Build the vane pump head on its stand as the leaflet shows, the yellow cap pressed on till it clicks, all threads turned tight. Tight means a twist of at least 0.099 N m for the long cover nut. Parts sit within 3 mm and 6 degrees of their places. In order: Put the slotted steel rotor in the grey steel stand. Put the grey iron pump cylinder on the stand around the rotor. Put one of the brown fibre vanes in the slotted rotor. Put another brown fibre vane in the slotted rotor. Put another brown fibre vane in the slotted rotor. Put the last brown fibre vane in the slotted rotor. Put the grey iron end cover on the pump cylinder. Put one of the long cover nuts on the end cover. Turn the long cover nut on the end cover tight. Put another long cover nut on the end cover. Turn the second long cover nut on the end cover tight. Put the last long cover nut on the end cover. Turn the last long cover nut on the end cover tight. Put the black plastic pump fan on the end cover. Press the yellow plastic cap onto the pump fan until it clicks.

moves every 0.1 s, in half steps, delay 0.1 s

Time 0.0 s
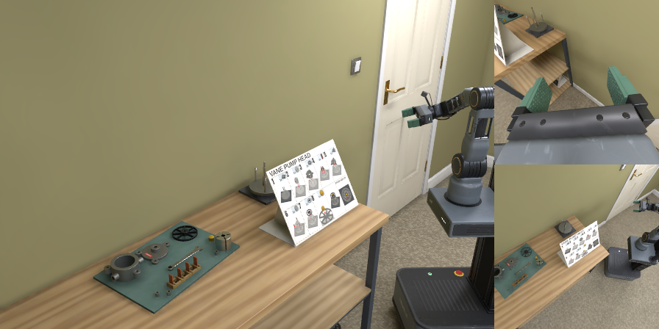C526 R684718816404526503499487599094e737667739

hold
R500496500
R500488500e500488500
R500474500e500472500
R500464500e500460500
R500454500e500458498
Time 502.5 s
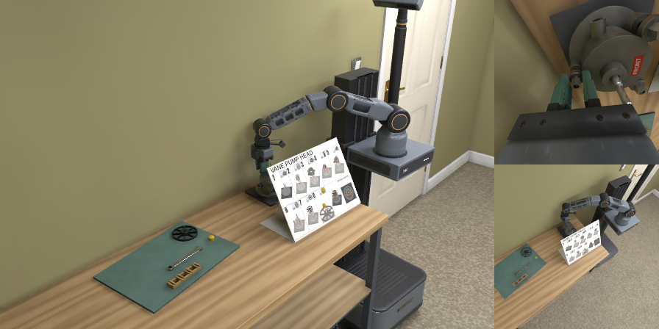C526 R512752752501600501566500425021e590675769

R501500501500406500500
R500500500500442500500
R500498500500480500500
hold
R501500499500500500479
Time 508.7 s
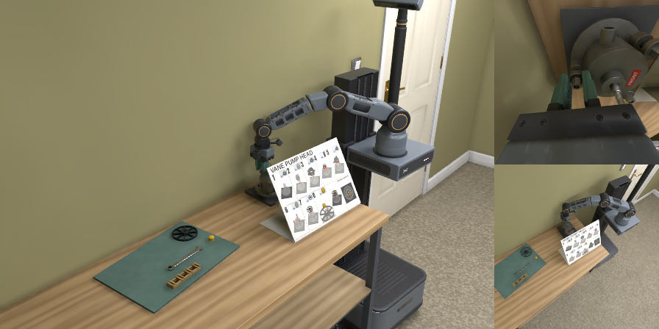C526 R512752752501600501585500448021e590675769

hold
R500498500500500500479
hold
R500500500
hold
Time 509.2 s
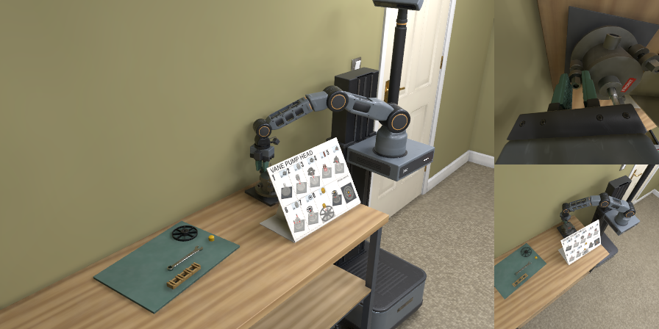C526 R512752752501600501587500452015e590675769

hold
hold
R501500501500508500500
R501500501500544500500
R501500501500584500500
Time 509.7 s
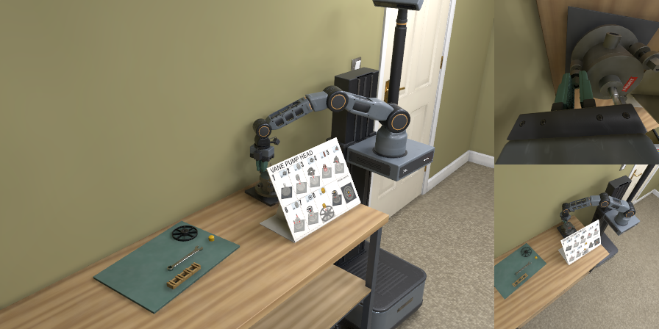C526 R512752752501600501584500446012e590675769

R501500501500602500500
R503500500500606500500
R503500500499608501500
R503500500499608501500
R503500500500606500500
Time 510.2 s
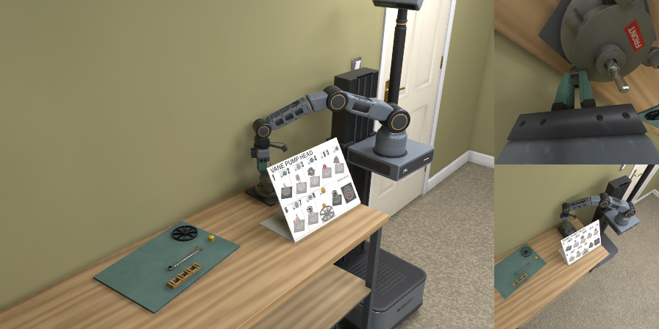C526 R512752752500600501505500400012e590675770

R503500497500606500500
R503500497500608500500
R503500497500608500500
R503500497500606500500
R502500496499606501500
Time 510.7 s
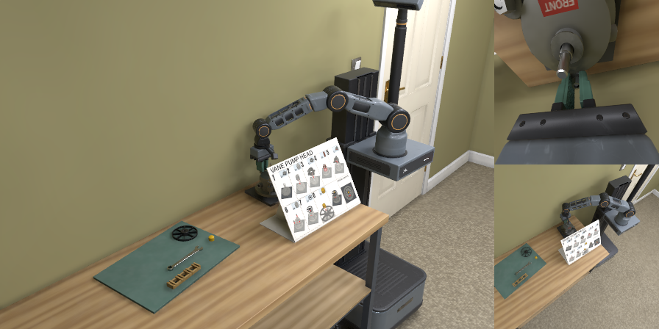C526 R512752753501600501420501441012e590675770

R502500496499606501500
R502500496499608501500
R500500497499608501500
R500500497499606501500
R499500496499606501500
